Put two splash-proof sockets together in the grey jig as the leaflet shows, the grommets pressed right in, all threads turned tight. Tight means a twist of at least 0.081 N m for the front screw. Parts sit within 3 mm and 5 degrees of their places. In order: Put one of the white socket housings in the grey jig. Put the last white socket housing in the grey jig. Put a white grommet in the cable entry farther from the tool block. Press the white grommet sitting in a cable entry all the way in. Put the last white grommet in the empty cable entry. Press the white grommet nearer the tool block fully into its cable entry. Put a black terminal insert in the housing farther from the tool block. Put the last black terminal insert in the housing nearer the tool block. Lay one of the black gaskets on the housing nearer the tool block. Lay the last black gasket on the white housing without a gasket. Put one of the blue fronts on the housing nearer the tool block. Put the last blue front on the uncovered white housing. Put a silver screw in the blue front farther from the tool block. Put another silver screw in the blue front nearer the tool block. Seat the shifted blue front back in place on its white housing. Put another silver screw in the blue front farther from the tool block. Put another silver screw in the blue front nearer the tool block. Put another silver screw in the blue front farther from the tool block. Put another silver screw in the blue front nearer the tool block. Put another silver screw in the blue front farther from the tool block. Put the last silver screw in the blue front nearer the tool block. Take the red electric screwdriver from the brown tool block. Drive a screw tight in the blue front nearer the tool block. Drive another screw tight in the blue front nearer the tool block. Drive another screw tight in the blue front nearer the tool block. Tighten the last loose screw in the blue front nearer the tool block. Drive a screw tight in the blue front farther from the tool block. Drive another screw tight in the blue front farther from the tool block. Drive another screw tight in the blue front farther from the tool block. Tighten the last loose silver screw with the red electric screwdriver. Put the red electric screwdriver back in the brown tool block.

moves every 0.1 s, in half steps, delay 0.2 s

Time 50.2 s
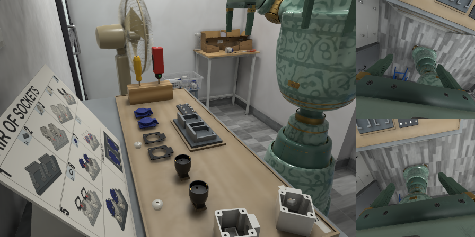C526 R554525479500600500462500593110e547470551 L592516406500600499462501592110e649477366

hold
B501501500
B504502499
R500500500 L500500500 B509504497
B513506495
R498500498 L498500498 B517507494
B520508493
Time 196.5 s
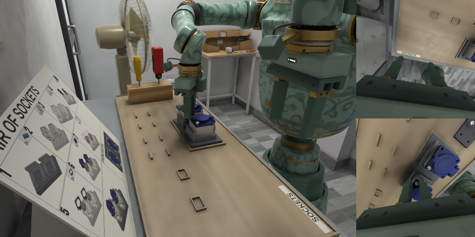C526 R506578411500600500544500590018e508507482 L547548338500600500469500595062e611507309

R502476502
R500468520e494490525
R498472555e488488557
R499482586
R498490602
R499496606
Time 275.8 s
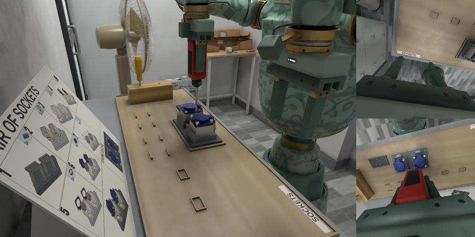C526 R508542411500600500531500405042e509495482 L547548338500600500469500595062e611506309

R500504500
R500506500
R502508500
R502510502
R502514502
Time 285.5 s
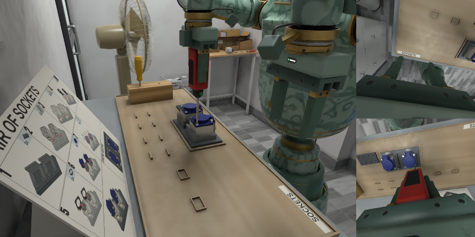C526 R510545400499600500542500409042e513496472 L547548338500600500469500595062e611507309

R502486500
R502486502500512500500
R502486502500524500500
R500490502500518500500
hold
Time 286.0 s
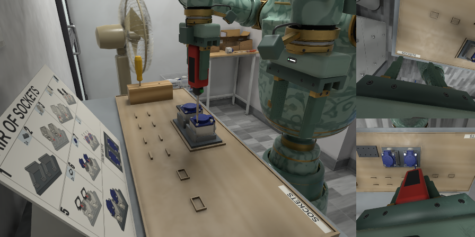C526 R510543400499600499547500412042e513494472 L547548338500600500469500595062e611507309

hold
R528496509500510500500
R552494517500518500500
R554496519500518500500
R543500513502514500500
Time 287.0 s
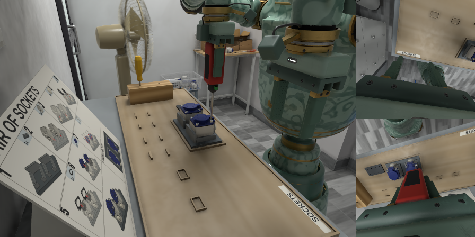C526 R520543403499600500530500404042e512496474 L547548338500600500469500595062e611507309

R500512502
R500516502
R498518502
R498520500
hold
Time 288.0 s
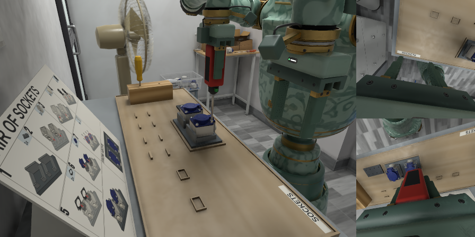C526 R521544403499600499530499404042e512497474 L547548338500600500469500595062e611507309

R498522502502500500500
hold
hold
hold
R500520500
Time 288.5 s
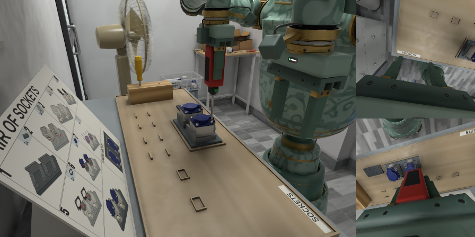C526 R521544403499600499529499404042e511497474 L547548338500600500469500595062e611507309

hold
hold
hold
hold
hold
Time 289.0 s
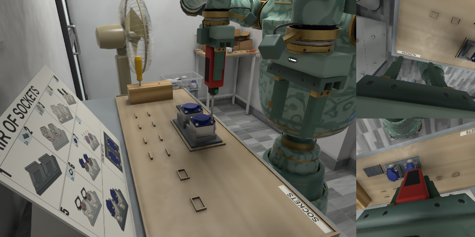C526 R521544403499600499529500404042e512497474 L547548338500600500469500595062e611507309

hold
hold
hold
hold
hold
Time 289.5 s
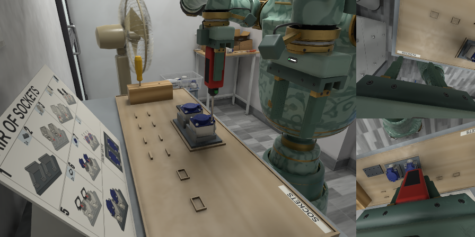C526 R521545403499600499530500404042e512497474 L547548338500600500469500595062e611507309

hold
hold
hold
R498506502
R498498502500504498500
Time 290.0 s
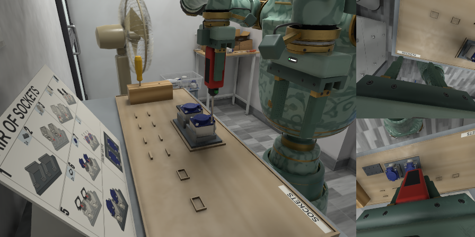C526 R521545403499600500532500405042e512497474 L547548338500600500469500595062e611507309

R500496500500494498500
R500496500500480500500
R502496500500472500500
R502494500500472500500
R502490500500480500500
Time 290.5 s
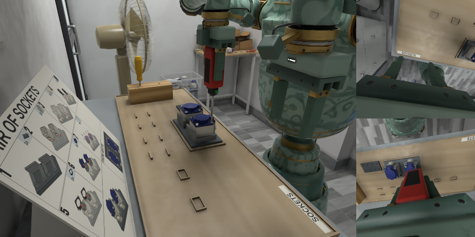C526 R520545403499600499544500410042e512496474 L547548338500600500469500595062e611507309

R500488502500494500500
R500486502500512500500
R500484502500524500500
R502488500500518500500
hold
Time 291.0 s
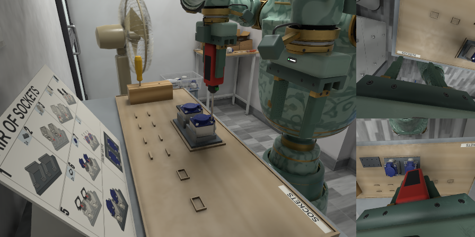C526 R520542403499600500544500410042e512494474 L547548338500600500469500595062e611507309

hold
R500498502
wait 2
R502492502
R499486506
R482488538500502500500e486502537
R466492573500504500500
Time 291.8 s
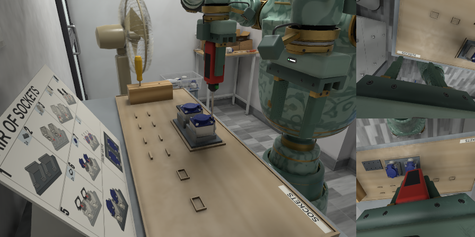C526 R521541403499600500541500409042e512493474 L547548338500600500469500595062e611507309

R456496595500504500500
R455496598
R456496597502504500500
R457496599502504500500
R455496600502504500500
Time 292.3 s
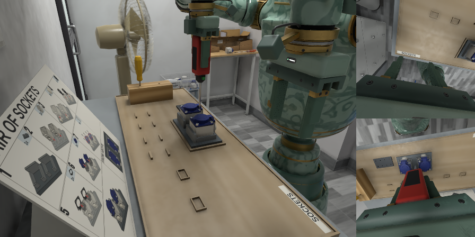C526 R511540423499600499539499408042e507494497 L547548338500600500469500595062e611507309

R453498600
R455496598500504500500
R455496598
R455496600502504500500
R455496600502504500500
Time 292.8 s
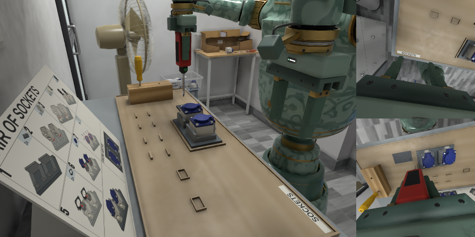C526 R499540449499600499535499406042e509494522 L547548338500600500469500595062e611507309

R455496598500504502500
R455496598500504502500
R455496600
R453496600500504500500
R455498598
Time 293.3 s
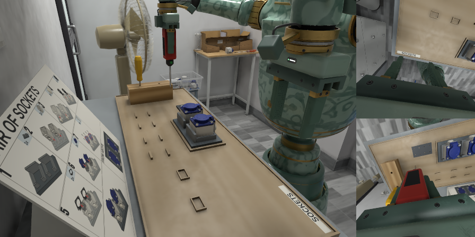C526 R487540475499600499532500405042e517495542 L547548338500600500469500595062e611507309

R457500591502504500500
R468508569
R481514540
R493510518
R499502506
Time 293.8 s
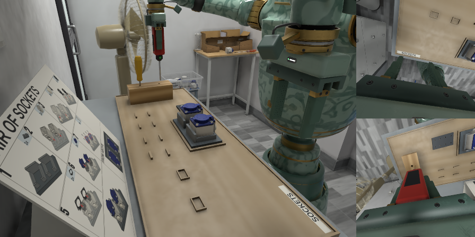C526 R477541496500600500530500405042e523497551 L547548338500600500469500595062e611507309

hold
hold
R500500500500498500500
R500504500
R500510500498498500500
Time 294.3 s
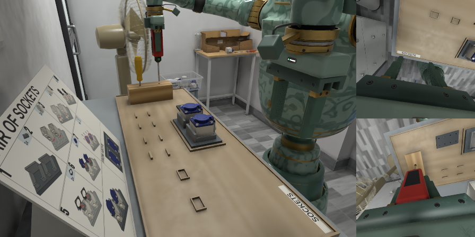C526 R476543498500600500530500405042e523497551 L547548338500600500469500595062e611507309

R502516500
R502522500
R500528500
R500536500
R502546500
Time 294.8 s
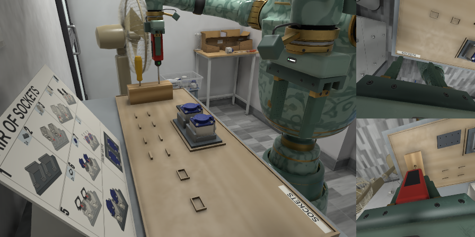C526 R476548498500600499531499405042e523500552 L547548338500600500469500595062e611507309

R502546500
R500538500
R500526500
R500516500500500502500
hold
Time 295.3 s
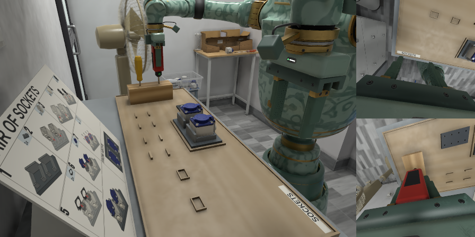C526 R476559498500600499531500405042e523505552 L547548338500600500469500595062e611507309

hold
hold
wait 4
R500498500500500502522
hold
R500498500
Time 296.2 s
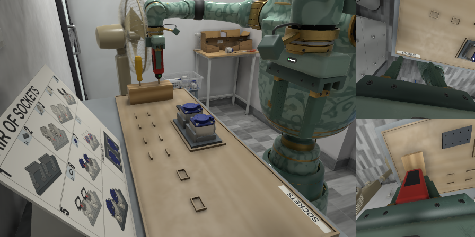C526 R476561498500600500531500405042e523505552 L547548338500600500469500595062e611507309

R500500500500500500500
R500482500
R502450502
R502420502
R504406499
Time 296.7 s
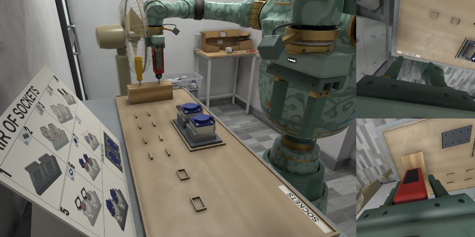C526 R475558498499600500531500405064e523503552 L547548338500600500469500595062e611507309

R504402499
R502402500
R502416500
R502438500
R500462500
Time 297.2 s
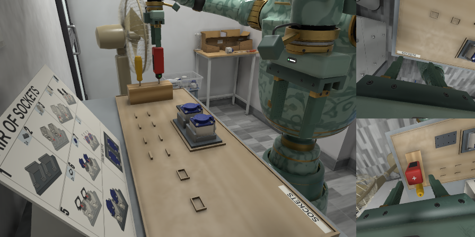C526 R476533498499600500531500405064e524492550 L547548338500600500469500595062e611507309

R500484502
hold
hold
hold
hold
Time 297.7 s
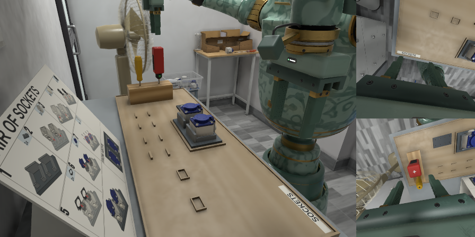C526 R476527498499600500531500405064e524490549 L547548338500600500469500595062e611507309

hold
hold
hold
hold
hold
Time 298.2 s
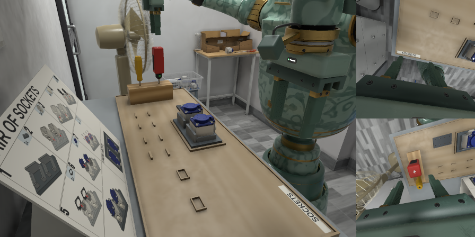C526 R476527498499600500531500405064e524490549 L547548338500600500469500595062e611507309

hold
hold
hold
hold
hold
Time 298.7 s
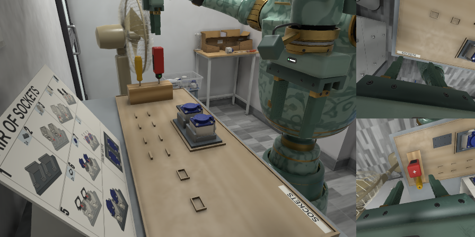C526 R476527498499600500531500405064e524490549 L547548338500600500469500595062e611507309

done
